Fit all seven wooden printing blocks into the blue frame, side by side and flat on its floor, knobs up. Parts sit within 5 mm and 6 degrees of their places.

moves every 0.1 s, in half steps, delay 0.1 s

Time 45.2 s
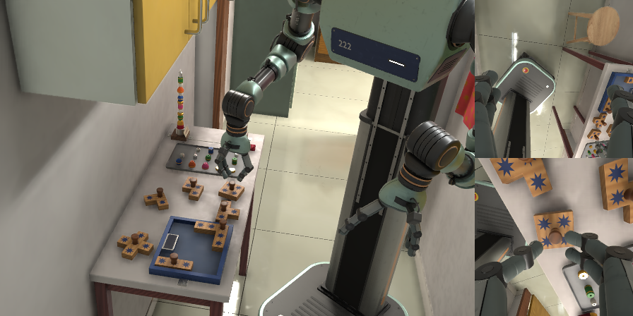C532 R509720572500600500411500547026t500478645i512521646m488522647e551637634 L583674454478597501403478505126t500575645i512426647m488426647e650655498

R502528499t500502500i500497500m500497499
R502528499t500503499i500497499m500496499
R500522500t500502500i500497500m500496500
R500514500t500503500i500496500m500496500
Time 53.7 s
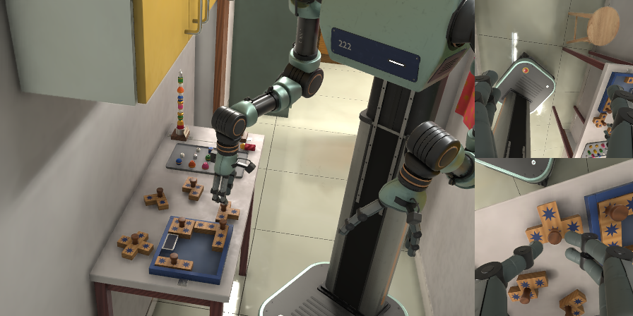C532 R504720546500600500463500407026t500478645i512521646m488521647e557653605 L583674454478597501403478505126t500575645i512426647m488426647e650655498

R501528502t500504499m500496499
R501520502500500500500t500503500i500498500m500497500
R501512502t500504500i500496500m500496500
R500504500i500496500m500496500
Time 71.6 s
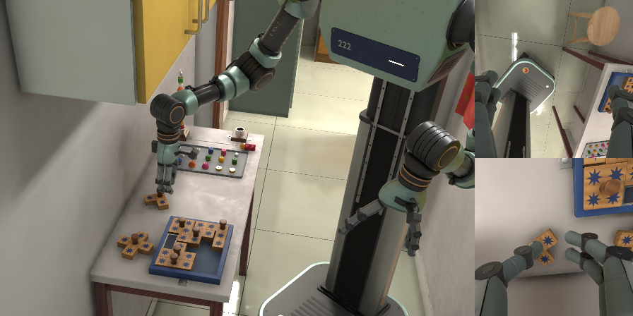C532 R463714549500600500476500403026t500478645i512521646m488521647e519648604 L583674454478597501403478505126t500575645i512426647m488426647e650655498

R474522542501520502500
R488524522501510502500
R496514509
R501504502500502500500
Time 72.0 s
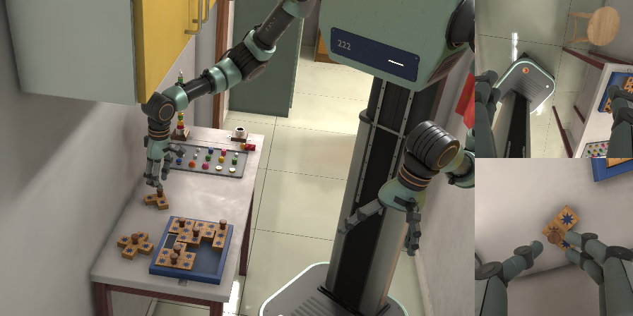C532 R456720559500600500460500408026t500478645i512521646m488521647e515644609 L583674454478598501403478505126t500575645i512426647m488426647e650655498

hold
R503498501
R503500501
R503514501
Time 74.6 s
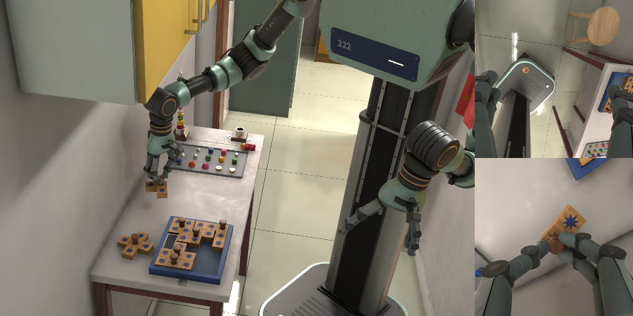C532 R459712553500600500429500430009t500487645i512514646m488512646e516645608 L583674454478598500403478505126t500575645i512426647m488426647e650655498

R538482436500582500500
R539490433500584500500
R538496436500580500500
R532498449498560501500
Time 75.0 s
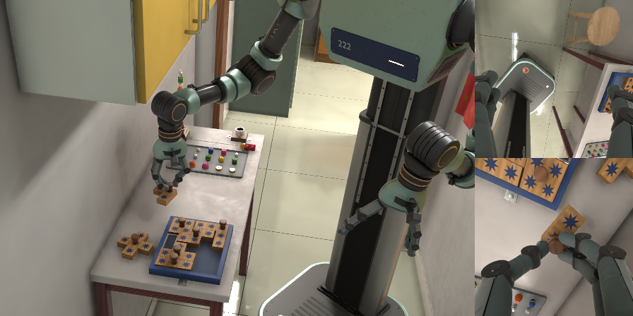C532 R468710539500600501401500484009t500487645i512514646m488512646e523651596 L583674454478598501403478505126t500575645i512426647m488426647e650655498

R524498466498534501500
R512498481500518500500
hold
R501498502
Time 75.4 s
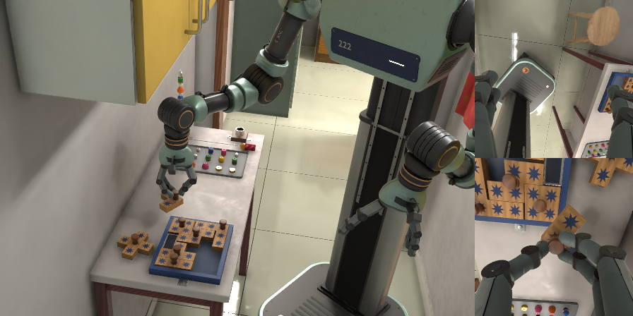C532 R471710534500600501400500501009t500487645i512514646m488512646e526653591 L583674454478597501403478505126t500575645i512426647m488426647e650655498

hold
hold
hold
B500500505
B500500519
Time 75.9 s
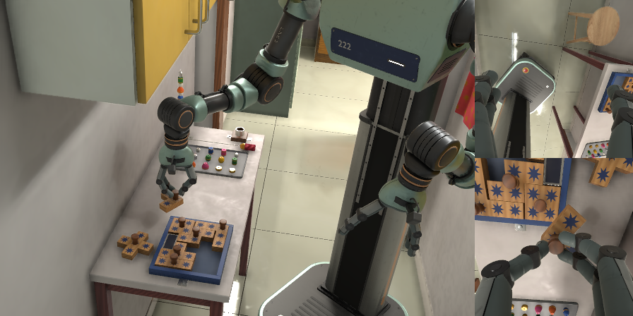C532 R471710534500600500400500500009t500487645i512514646m488512646e526653591 L583674454478597501403478504126t500575645i512426647m488426647e650655498

B500500537
B500500550
B500500554
B500500548
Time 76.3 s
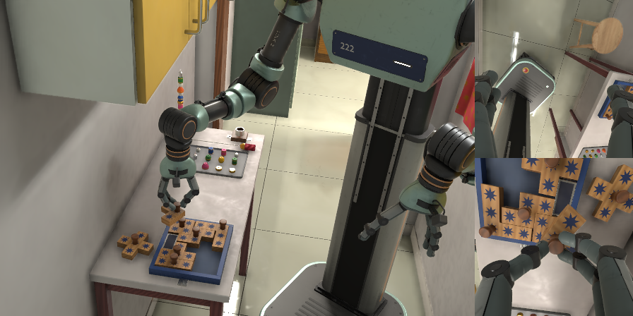C532 R475710516500600501401500486009t500487645i512514646m488512646e521653580 L597674452478597497403478491126t500575645i512426647m488426647e657655505

B500500536
B500500517
hold
hold
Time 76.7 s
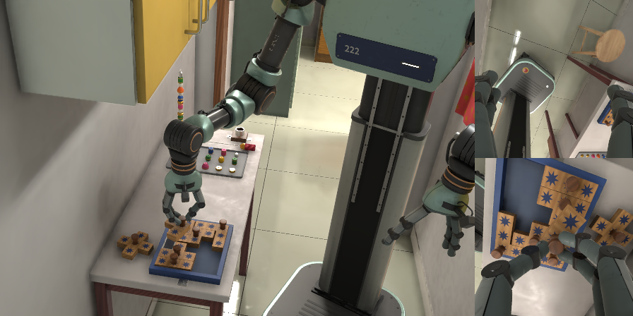C532 R478710507500600501402500480009t500487645i512514646m488512646e520653574 L604674452478597496404478484126t500575645i512426647m488426647e661655509

hold
hold
hold
R511498488500516500500
R525498475501536502500
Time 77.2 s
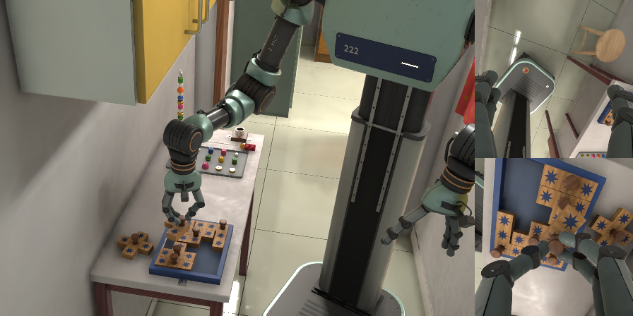C532 R477710507500600500402500480009t500487645i512514646m488512646e520653574 L604674452478597496404478484126t500575645i512426647m488426647e660655509

R537498461501554502500
R544498454501568502500
R546500450502576503500
R546502450502578503500
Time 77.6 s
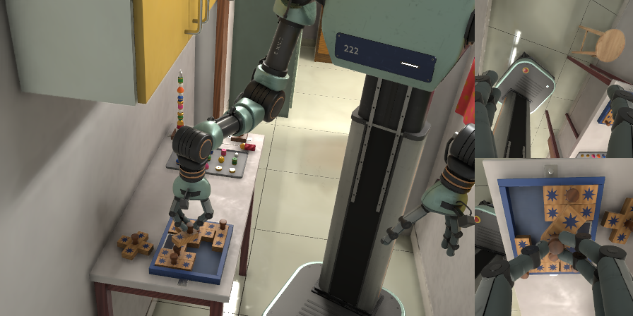C532 R486710498499600502403499526009t500487645i512514646m488512646e530655562 L604674452478598496404478484126t500575645i512426647m488426647e660655509

R546504450502576503500
R544508454502574503500
R533514463500558504500
R525522475499540503500
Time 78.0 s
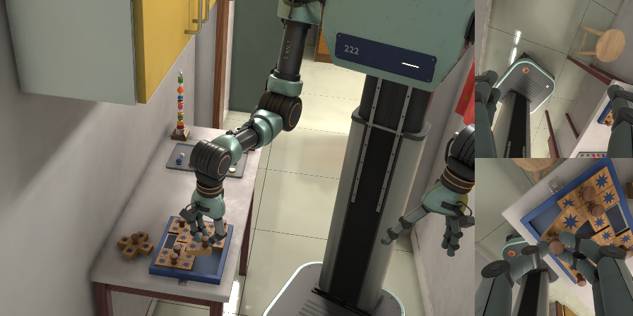C532 R495712487498600504432496573009t500487645i512514646m488512646e539654552 L604674452478597496404478484126t500575645i512426647m488426647e660655509

R513528487498522501500
R503528498
R499516503
hold
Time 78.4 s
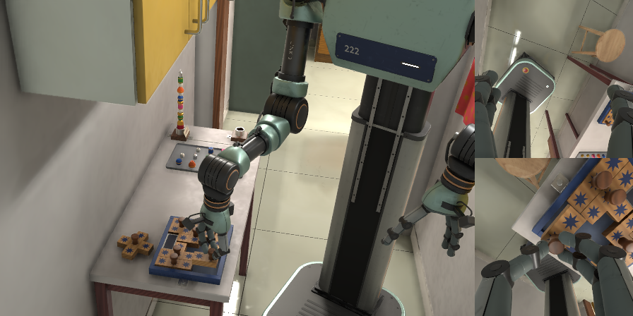C532 R498717484498600504443495582009t500487645i512514646m488512646e540654550 L604674452478597496404478484126t500575645i512426647m488426647e660655509

hold
R501498502
hold
R499504503502500496500
R499508503503502493500
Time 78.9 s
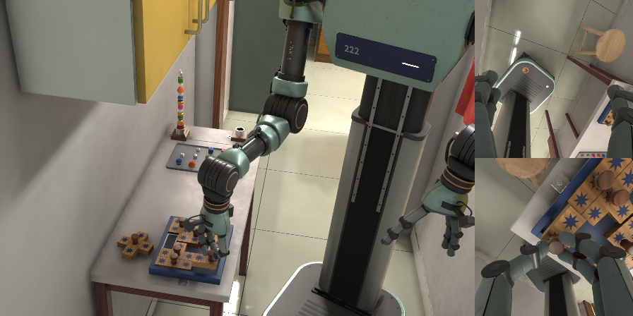C532 R498718485498600504443496582009t500487645i512514646m488512646e540654550 L604674452478597496404478484126t500575645i512426647m488426647e660655509

R498508501501502494500
R499508503
R501510502
R501512502
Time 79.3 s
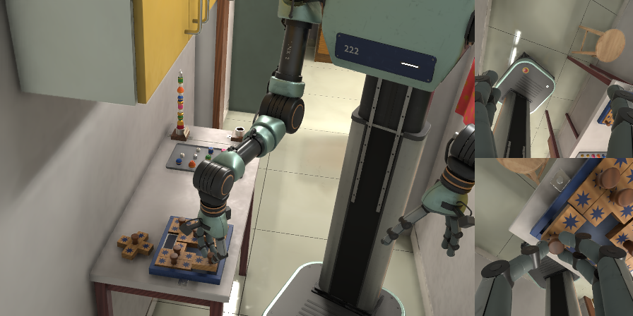C532 R497720485502600505443497582009t500487645i512514646m488512646e537654550 L604674452478597496404478484126t500575645i512426647m488426647e660655509

R502512499
R502514496
R502512496
R502506499
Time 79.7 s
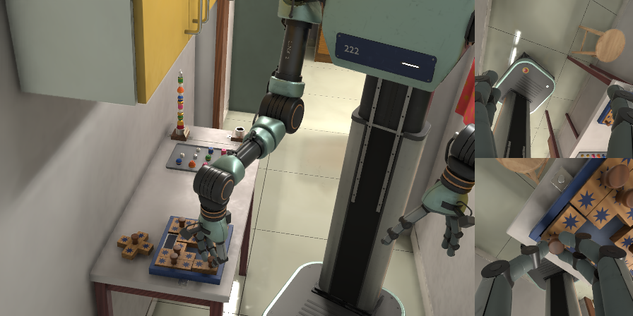C532 R498724484502600505443497582009t500487645i512514646m488512646e537653549 L604674452478597496404478484126t500575645i512426647m488426647e660655509

R501502502
hold
hold
hold
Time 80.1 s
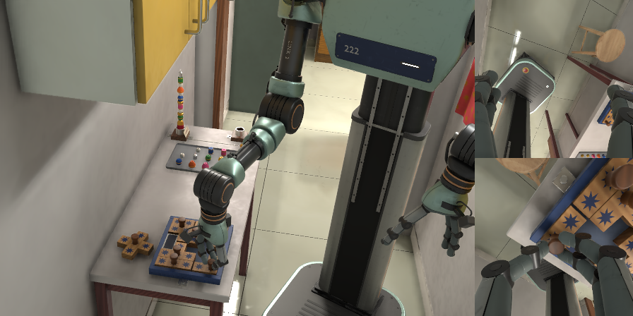C532 R498725484502600505443497582009t500487645i512514646m488512646e537653549 L604674452478597496404478484126t500575645i512426647m488426647e660655509

hold
hold
R499498503
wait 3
Rt500507497i500493497m500495498
Rt500501500i500499500m500499500
Rt500498500i500501500m500502500
Rt500498500i500503500m500503500
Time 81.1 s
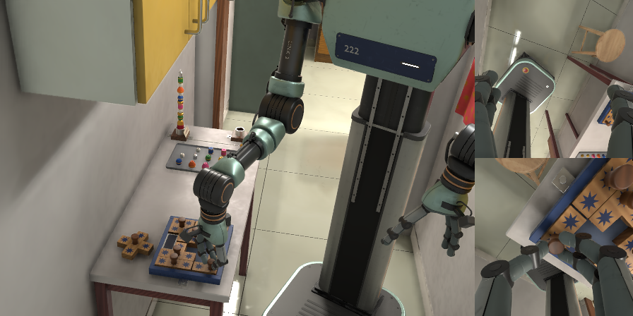C532 R498725484502600505443497582010t500486645i512514646m488512646e537653549 L604674452478597496404478484126t500575645i512426647m488426647e660655509

Rt500497500i500504500m500504500
Rt500494500i500506500m500507500
Ri500504500
hold
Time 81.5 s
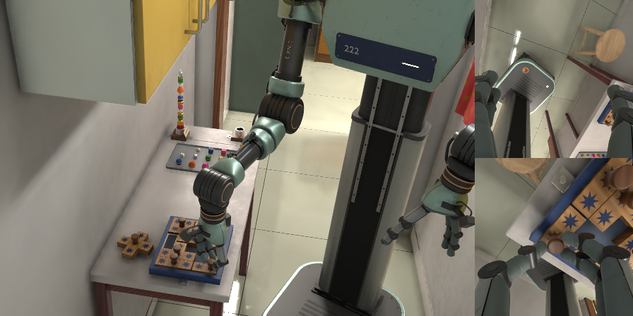C532 R498725484502600505443497582019t500482645i512519646m488517646e537653549 L604674452478597496404478484126t500575645i512426647m488426647e660655509

hold
hold
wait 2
R501480502
R499462503
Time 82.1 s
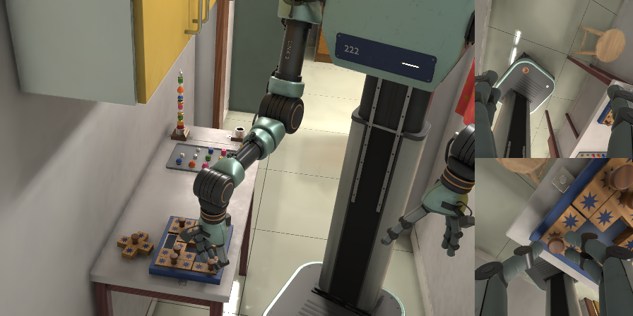C532 R498723484502600505443497582025t500478645i512521646m488521646e537653549 L604674452478597496404478484126t500575645i512426647m488426647e660655509

R490458506498494501500
R477462512498486501500
R457472522499476498500
R438482529499470498500
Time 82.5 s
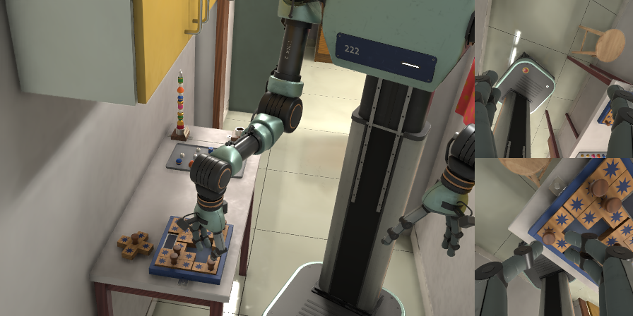C532 R492716487501600505435497576025t500478645i512521646m488521646e534654552 L604674452478597496404478484126t500575645i512426647m488426647e660655509

R430488532497466499500
R430492532497464499500
R431496533497464499500
R430498535497464499500
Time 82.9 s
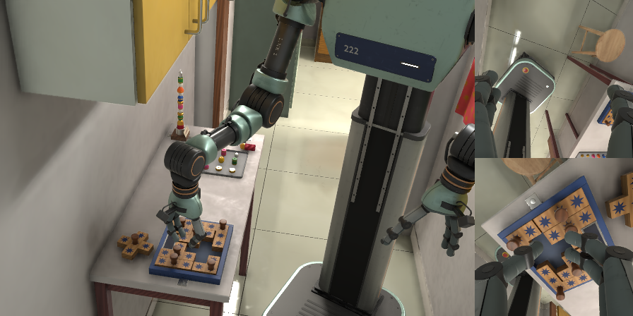C532 R479714492501600503419499558025t500478645i512521646m488521646e524653556 L604674452478597496404478484126t500575645i512426647m488426647e660655509

R431498533497466499500
R429498533498464501500
R431500533498464501500
R431502533498464501500
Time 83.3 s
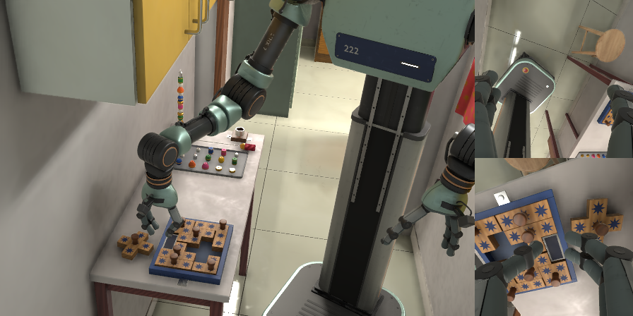C532 R461714500500600502405500531025t500478645i512521646m488521646e510648562 L604674452478597496404478484126t500575645i512426647m488426647e660655509

R433508532498466501500
R438516529498468501500
R456522520498476501500
R479522511498488501500
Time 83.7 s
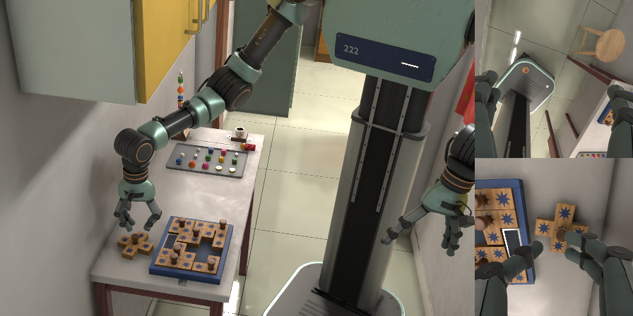C532 R448718506500600501400500509025t500478645i512521646m488521646e502644562 L604674452478597496404478484126t500575645i512426647m488426647e660655509

R493514504498494501500
hold
hold
hold
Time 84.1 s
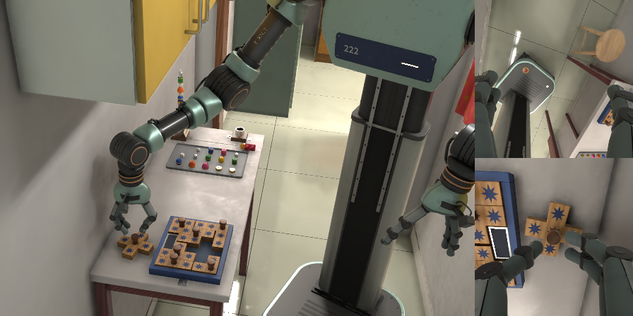C532 R446720506500600500400500506025t500478645i512521646m488521646e501644561 L604674452478597496404478484126t500575645i512426647m488426647e660655509

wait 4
R503496501
hold
R503498501
hold
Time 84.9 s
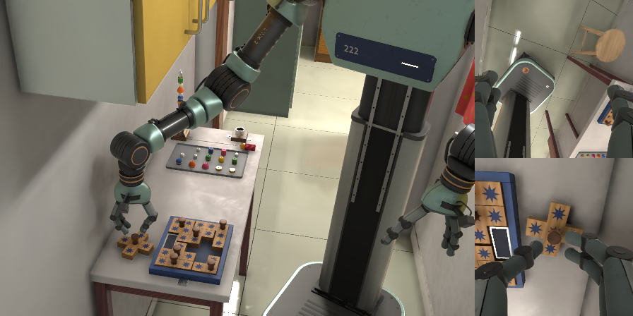C532 R447720506500600500400500506025t500478645i512521646m488521646e502644562 L604674452478597496404478484126t500575645i512426647m488426647e660655509

R503508501
R503522501
R503528501t500501500i500499500m500499500
R501524502t500506498i500495499m500495499
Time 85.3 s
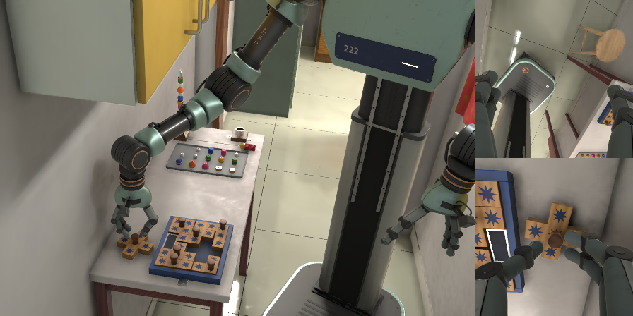C532 R447724506500600500400500506025t500478645i512521646m488521646e502644560 L604674452478597496404478484126t500575645i512426647m488426647e660655509

R501514502500500500500t500504500i500495500m500495500
R501506502t500504500m500496500
R501502502t500502501i500496500m500496500
Rt500503500i500496500m500496500
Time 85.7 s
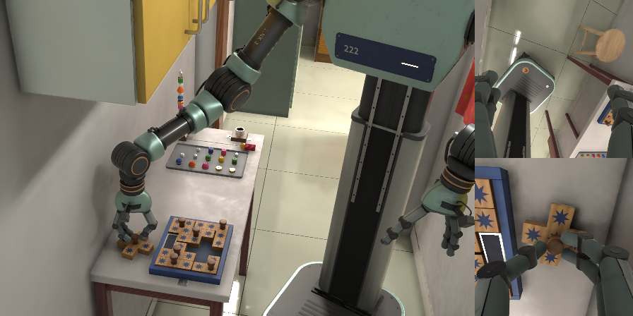C532 R447727506500600500400500506016t500483645i512516646m488516646e502644559 L604674452478597496404478484126t500575645i512426647m488426647e660655509

Rt500504500i500496500m500496500
Rt500499500i500501500m500496500
Rt500505498i500496498m500497498
Rt500511496i500492497m500493497
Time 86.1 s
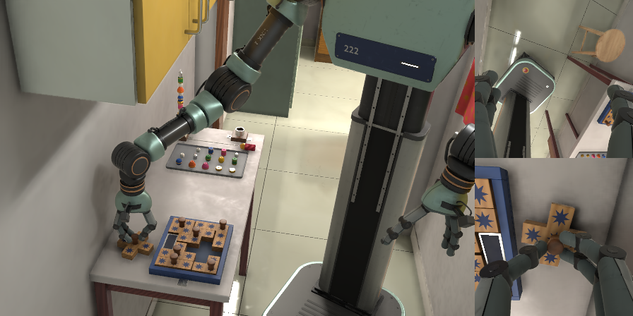C532 R447727506500600500400500506013t500484645i512515647m488513647e502644558 L604674452478597496404478484126t500575645i512426647m488426647e660655509

Rt500511495i500492497
Rt500510496
Ri500492497m500492497
hold
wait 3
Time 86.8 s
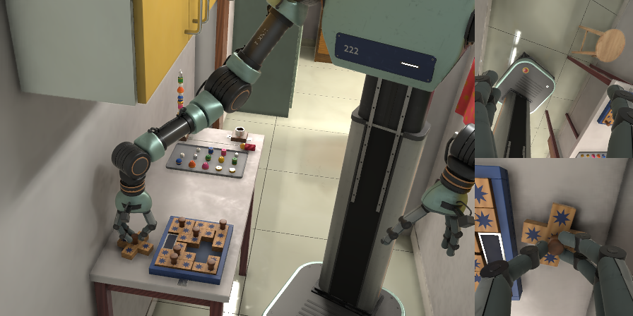C532 R447727507500600500400500506010t500486645i512513646m488513646e502644559 L604674452478597496404478484126t500575645i512426647m488426647e660655509

hold
R502480499
R502460499
R503446501
R510440501500498500500t500510496
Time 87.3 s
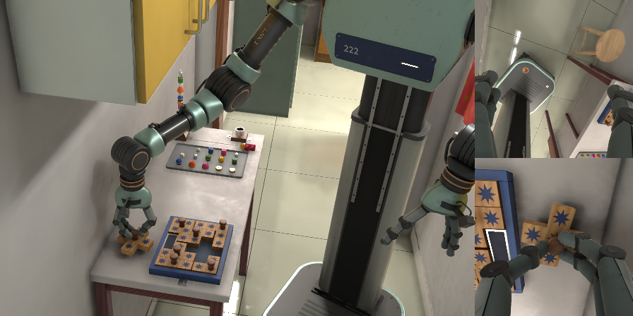C532 R447720506500600500400500506010t500486645i512513646m488513646e502644562 L604674452478598496404478484126t500575645i512426647m488426647e660655509

R523446500500496500500t500512495i500490497m500491497
R538456497500494500500t500513494i500489496m500489496
R553466495500492500500t500514494
R566476492500492500500i500489496
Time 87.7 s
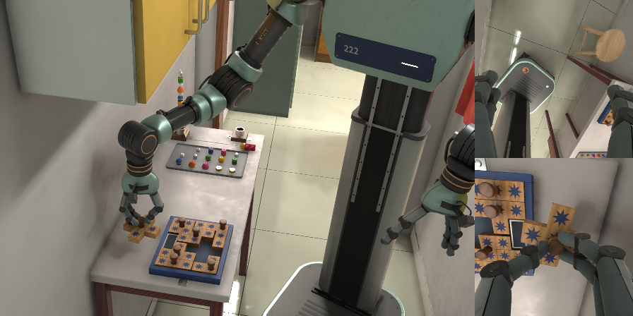C532 R453711506500600500400500502010t500486645i512513646m488512646e503645566 L604674452478598496404478484126t500575645i512426647m488426647e660655509

R581486490501490502500
R591492491501490502500
R600496490502488499500
R600500490502488499500
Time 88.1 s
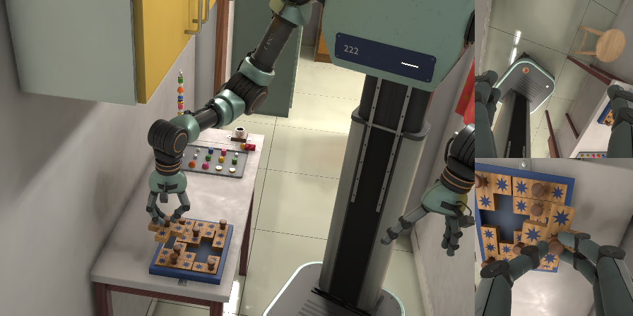C532 R471709504499600501400499495010t500486645i512513646m488512646e514651570 L604674452478598496404478484126t500575645i512426647m488426647e660655509

R591506491500490500500
R577514492500490500500
R553526495
R533534496500496500500
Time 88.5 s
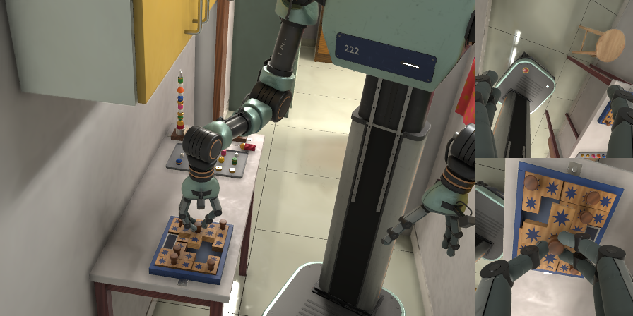C532 R489711502499600501401499487010t500486645i512513646m488512646e531655569 L604674452478597496404478484126t500575645i512426647m488426647e660655509

R515536498
R503532501
R499518503
hold
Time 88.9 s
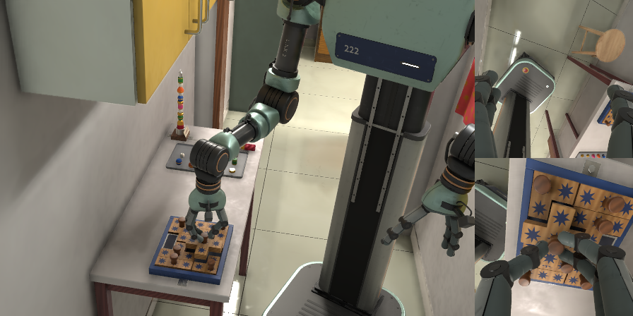C532 R492719501499600501401499486010t500486645i512513646m488512646e535656568 L604674452478597496404478484126t500575645i512426647m488426647e660655509

hold
hold
R501500502498500501500
R501504502498498504500
R502506503
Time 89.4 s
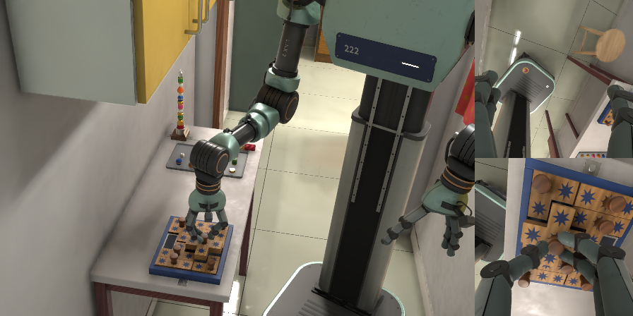C532 R492720502498600500401498486010t500486645i512513646m488512646e536656569 L604674452478597496404478484126t500575645i512426647m488426647e660655509

R502506503
R501510502
R500514500
R501514502
